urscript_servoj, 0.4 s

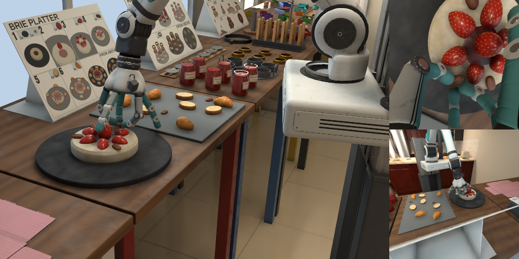R joints 5 33 113 27 34 1, 563 25 915, 7 25 -97, 88 -48 -5, 13, tips 0 -14 132, 104 -34 136, 8 12 132, -9 12 132, -104 -34 136. Torso joints 733. Camera 211 1123 1413, 13 -91 -40, -99 -16 4
servoj([0.0798, 0.5838, 1.9687, 0.4795, 0.5851, 0.0213])
rq_move(234)
set_thumb([0.000, -0.014, 0.132])
set_index([0.104, -0.034, 0.136])
set_middle([0.008, 0.012, 0.132])
set_ring([-0.009, 0.012, 0.132])
set_little([-0.104, -0.034, 0.136])
set_torso([0.733])

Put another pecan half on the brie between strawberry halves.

servoj([0.0796, 0.5887, 1.9668, 0.4816, 0.5814, 0.0197])
rq_move(231)
set_thumb([0.000, -0.015, 0.132])
set_index([0.104, -0.034, 0.137])
set_middle([0.009, 0.013, 0.132])
set_ring([-0.009, 0.013, 0.132])
